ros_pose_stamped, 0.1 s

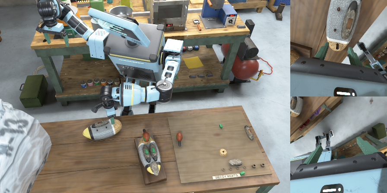R 308 -392 444, 0 0 -100, 0 -100 0, 110. L 520 -21 119, 1 0 -100, -81 -59 -1, 61. Base. Camera 1264 416 1221, -65 -19 -74, -27 96 -1
right_pose: {position: {x: 0.3080, y: -0.3920, z: 0.4441}, orientation: {x: -1.000, y: -0.001, z: 0.001, w: 0.001}}
right_gripper: {position: 0.1100}
left_pose: {position: {x: 0.5204, y: -0.0208, z: 0.1193}, orientation: {x: -0.892, y: 0.451, z: -0.003, w: 0.002}}
left_gripper: {position: 0.0607}
base: {forward: 0.0000, left: 0.0000, turn_left: 0.000}

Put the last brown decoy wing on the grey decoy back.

right_pose: {position: {x: 0.3078, y: -0.3921, z: 0.4444}, orientation: {x: -1.000, y: -0.001, z: 0.001, w: 0.000}}
left_pose: {position: {x: 0.4960, y: 0.0304, z: 0.1154}, orientation: {x: -0.887, y: 0.461, z: -0.001, w: 0.000}}
left_gripper: {position: 0.0642}
base: {forward: 0.0000, left: -0.0001, turn_left: 0.000}
